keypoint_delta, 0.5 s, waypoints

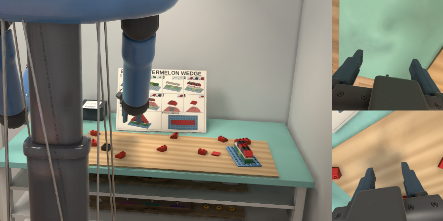R -122 669 1889, 0 100 0, 93 -1 -36, 53. L -498 654 1797, 0 100 0, 100 0 4, 94. Base. Camera 767, 1 31 95, 100 -4 0

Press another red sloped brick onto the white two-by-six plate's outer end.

R337532541504500513493502490 L500500500 B500500500
